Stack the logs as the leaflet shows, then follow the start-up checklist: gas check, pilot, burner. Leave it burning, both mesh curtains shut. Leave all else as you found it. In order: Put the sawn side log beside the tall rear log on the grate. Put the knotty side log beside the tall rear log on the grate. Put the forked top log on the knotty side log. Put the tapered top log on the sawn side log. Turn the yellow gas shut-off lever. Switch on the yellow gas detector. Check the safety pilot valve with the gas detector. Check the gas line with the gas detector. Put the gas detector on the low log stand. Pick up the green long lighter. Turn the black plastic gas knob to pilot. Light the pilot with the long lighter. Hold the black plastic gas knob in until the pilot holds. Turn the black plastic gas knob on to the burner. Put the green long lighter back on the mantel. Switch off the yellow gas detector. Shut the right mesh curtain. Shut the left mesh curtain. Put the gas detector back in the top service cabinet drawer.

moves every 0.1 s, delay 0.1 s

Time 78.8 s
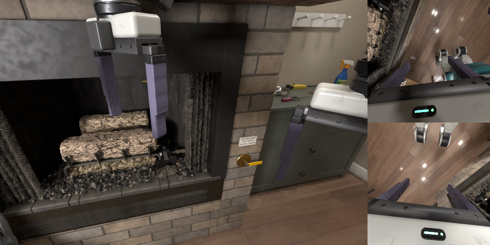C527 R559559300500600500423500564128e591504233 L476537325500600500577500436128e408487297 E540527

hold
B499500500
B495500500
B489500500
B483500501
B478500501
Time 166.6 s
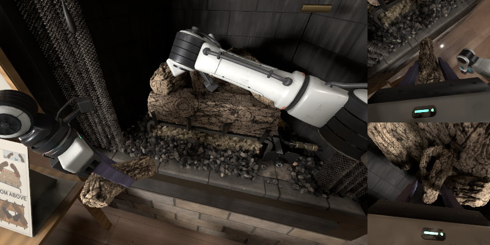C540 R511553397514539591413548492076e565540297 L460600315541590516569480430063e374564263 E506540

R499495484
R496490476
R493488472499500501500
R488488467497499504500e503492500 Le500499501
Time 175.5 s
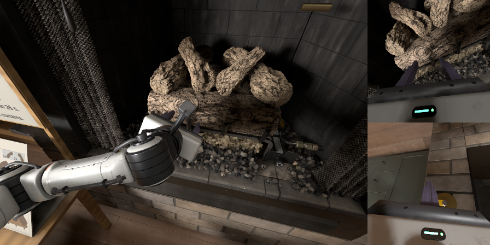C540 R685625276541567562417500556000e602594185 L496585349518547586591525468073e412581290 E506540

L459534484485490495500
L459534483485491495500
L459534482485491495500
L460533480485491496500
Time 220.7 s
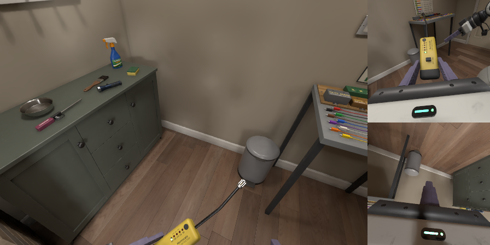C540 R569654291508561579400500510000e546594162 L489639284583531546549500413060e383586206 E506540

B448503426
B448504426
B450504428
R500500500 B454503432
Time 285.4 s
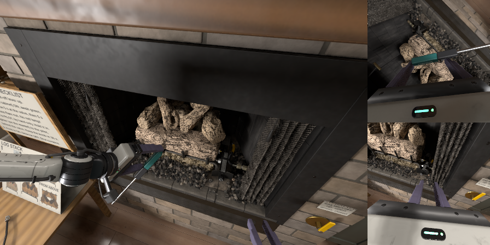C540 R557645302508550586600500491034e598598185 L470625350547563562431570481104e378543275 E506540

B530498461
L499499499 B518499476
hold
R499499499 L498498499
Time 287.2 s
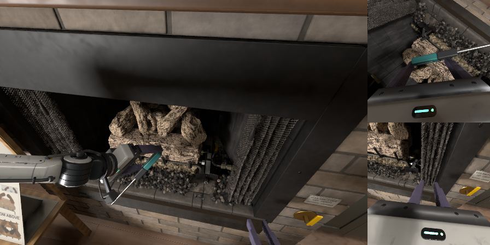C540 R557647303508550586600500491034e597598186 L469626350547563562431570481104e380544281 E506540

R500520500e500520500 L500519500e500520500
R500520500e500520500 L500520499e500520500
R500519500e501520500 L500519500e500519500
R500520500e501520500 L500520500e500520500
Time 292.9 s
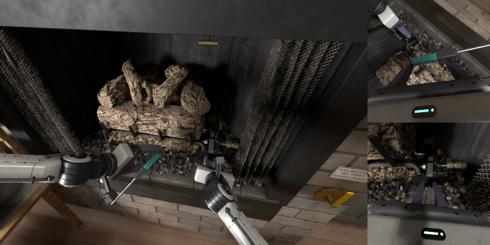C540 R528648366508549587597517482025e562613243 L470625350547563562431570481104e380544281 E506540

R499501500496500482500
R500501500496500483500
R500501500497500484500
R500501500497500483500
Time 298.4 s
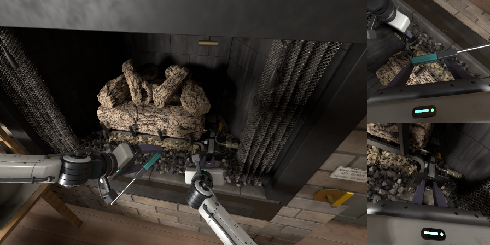C540 R528649366527548583596477482025e554611249 L470625350547563562431570481104e380544281 E506540

R500501500497500485500
R500501500498500488500
R500501500498500491500
hold
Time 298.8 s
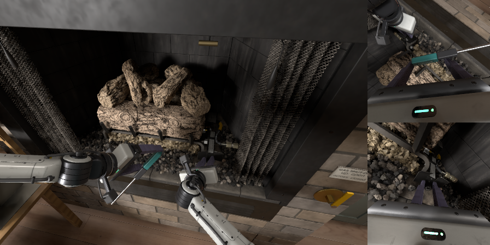C540 R527649366537545581589457484025e550608253 L470625350547563562431570481104e380544281 E506540

hold
R501501499500501500510
R501501499500501500509
hold
hold
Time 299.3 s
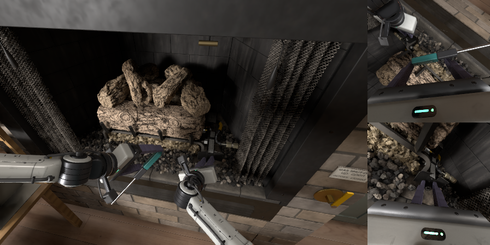C540 R527649366538544581588455484027e549608254 L470625350547563562431570481104e380544281 E506540

R499499500500500500500
R499499501
R499499501500500501500
R500500500501500505500
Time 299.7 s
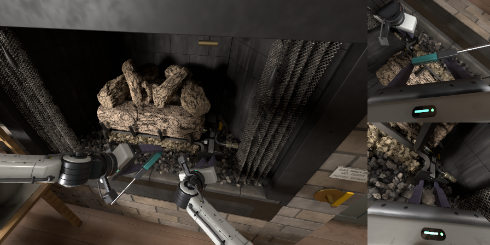C540 R527649366538545581588455483034e549608254 L470625350547563562431570481104e380544281 E506540

R500500500502500509500 L501498500501500500500
R501500500502500513500 L509487500504501498500
R501499500503500515500 L519474500508502496500
R501500499503500516500 L528464500512502494500
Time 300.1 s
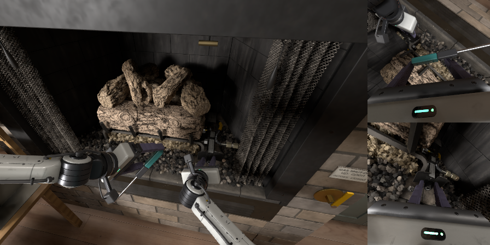C540 R528649366531548582594469482034e551609252 L472621350549559564432572485104e379544280 E506540

R501500500503500517500 L534458499514503492500
R501500500504500517500 L538456499514503490500
R501500500504500517500 L540456499513502489500e511514510
R500501500503500517500 L541457499513501488500e515517513
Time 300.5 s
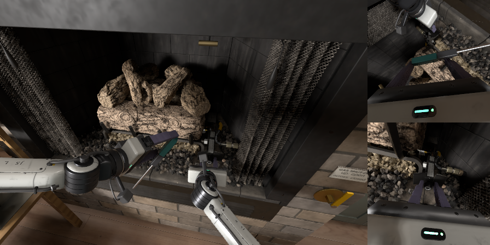C540 R528649366519550585598495481034e557611247 L487603350558539572442581503104e381549281 E506540

R501499500503500516500 L541457498513501486500e518519514
R501500500503500516500 L539458497513501486500
R502500500503500515500 L539458496512501486500
R500500500503500512500 L538457495512501486500
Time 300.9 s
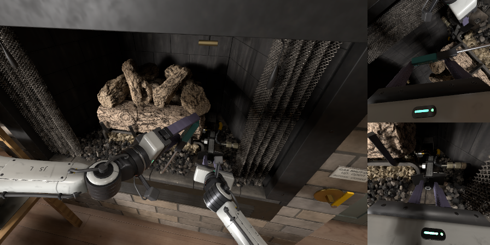C540 R528649366506549587596520482034e561613243 L505584348564512576459589520104e388557287 E506540

R500500500502500508500 L536455494512502486500e528517514
R500500500501500504500 L534454493512502486500e529514514
L533456495512502486500e531514513
L530467504510502489500
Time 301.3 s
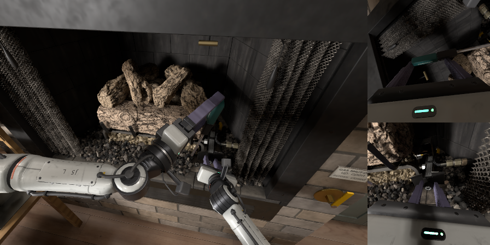C540 R529649366501547588593531482034e563614241 L523562346565481574482590539104e404566295 E506540

L526479516507501494500
L521493525504501498500
L516504530502501501500
L512509532501500503500e515497507
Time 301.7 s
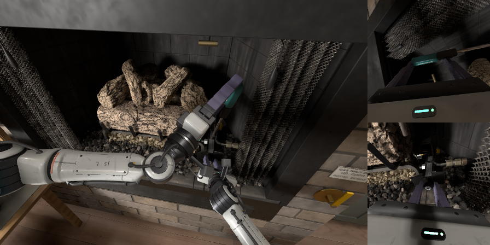C540 R529649366501547588593531482034e563614241 L532557354565473571487588546104e413568298 E506540

L511510532500500503500e515495507
L512510531500500503500e517497506
L512510531500500503500e518500505
L512510532500500503500e519500505
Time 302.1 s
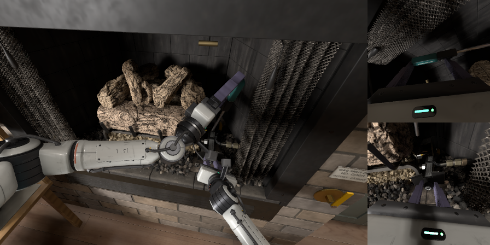C540 R529649366501547588593531482034e563614241 L537561368566474571484587547104e420567301 E506540

L512509531e521498505
L510508528500499502500
L508507523500499503500
L505504513
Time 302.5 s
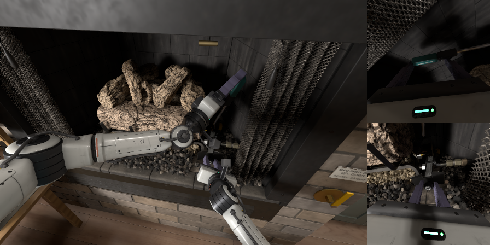C540 R529649366501547588593531482034e563614241 L542565381567476571481586547104e429567303 E506540

L501501504
hold
hold
R500500500500500500466
hold
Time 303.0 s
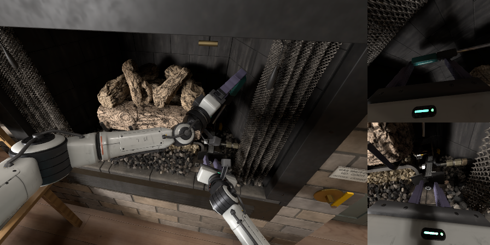C540 R528649366501547588593531482034e563614241 L543566383567477571480586547104e431567303 E506540

hold
hold
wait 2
L501501500
R501500503 L504506501501500503500
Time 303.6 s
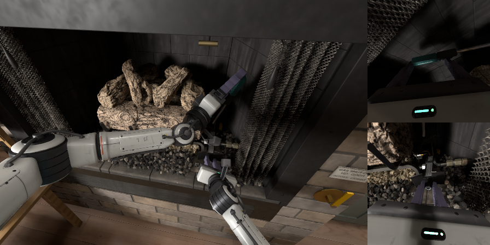C540 R528649366501547588593531482025e563614241 L543566383567477571480586547104e431567303 E506540

R502500507 L507511502501501506500
R503500511 L507513502502500508500
R503500512 L507515502502500509500
L507515503501500509500
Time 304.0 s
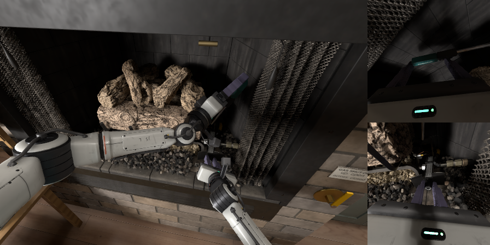C540 R529649368501548588593531482025e563613242 L545570384568481570473583548104e433566304 E506540

L508515504501500508500
R503500509501500500500 L508515503501500508500
L507515503501500508500
L507515503501500508500
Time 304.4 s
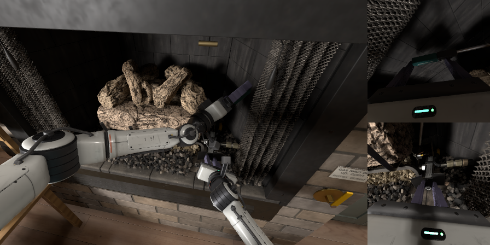C540 R529649368501549587593531482025e564613243 L549577385571489570462577550104e437565305 E506540

L508516503501500509500
L507515503502500509500
L507516503502500508500e509493502
L507515503501500508500e509493502
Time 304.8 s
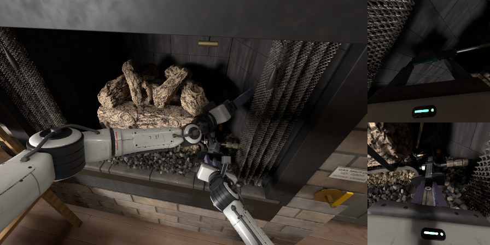C540 R529649368501549587593531482025e564613243 L552582386572496570453571552104e440564305 E506540

L507515503501500508500e510495501
L507514503501500508500
L506513503501500507500
L503508502500500504500
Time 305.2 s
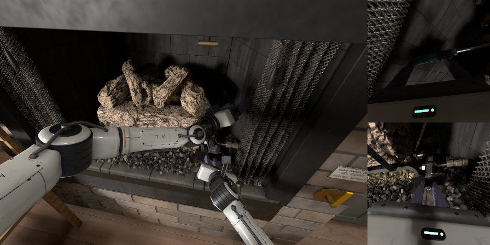C540 R529649368501549587593531482025e564613243 L555589387572503570445564554104e444561306 E506540

hold
hold
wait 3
L500502501
hold
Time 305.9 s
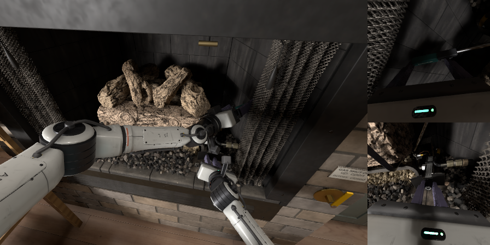C540 R529649368501549587593531482025e564613243 L556590387571505570443562554104e446561306 E506540

L501502501
hold
hold
L500501501500500500495
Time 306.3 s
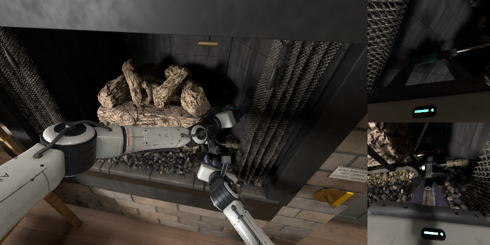C540 R529649368501549587593531482025e564613243 L556591387571505570443562554104e446561306 E506540

hold
hold
hold
L500501500500500500495
hold
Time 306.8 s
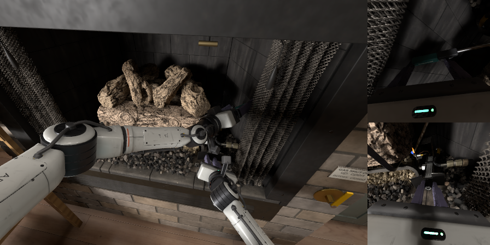C540 R529649368501549587593531482025e564613243 L556591387571505570443562554099e446561306 E506540

L500501501500500500495
hold
hold
hold
L500501501500500500495
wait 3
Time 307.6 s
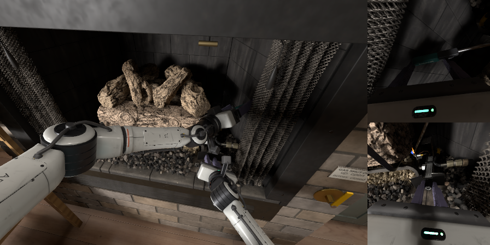C540 R529649368501549587593531482025e564613243 L556591387571505570443562554097e446561306 E506540

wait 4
L500501500500500500509
hold
L500501501
hold
L500501501500500500509
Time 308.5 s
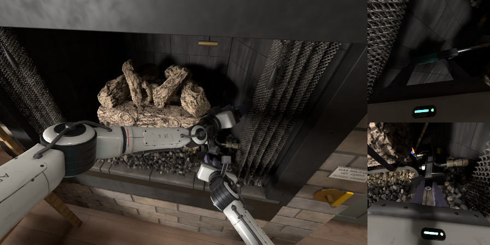C540 R529649368501549587593531482025e564613243 L556591387571505570443562554099e446561306 E506540

L500500501
L497494500499500496509
L494488499498500493500
L492486498498500491509
L492484498498500490500
